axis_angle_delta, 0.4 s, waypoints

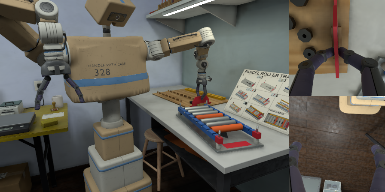R 270 -276 245, 0 0 -100, 0 100 0, 126, tips 0 -74 146, 0 74 147. L 28 658 66, 0 0 -100, 100 -5 0, 1, tips 0 8 146, 0 -9 146. Base. Camera 1001 -345 428, -85 47 -24, 49 87 -3

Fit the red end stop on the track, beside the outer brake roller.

right position: 0.0 0.0 0.0; rotation: 1.00 -0.02 0.03 0.1; index: 0.0 0.0 0.0
left position: 0.0 0.0 2.7; gripper: 0.0; thumb: 0.0 -2.0 -1.1; index: 0.0 2.9 -1.8
base: 0.0 0.0 0.0
